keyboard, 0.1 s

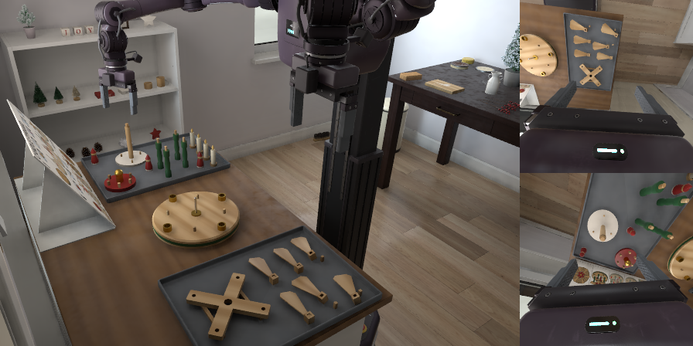R -438 539 1343, -2 100 -9, 87 -2 -49, 110. L 105 312 689, 0 100 0, 56 0 -83, 110. Base. Camera 747, 1 50 87, 100 -2 0

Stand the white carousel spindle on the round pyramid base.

R> d3 f9 w6 i2 q1 x40
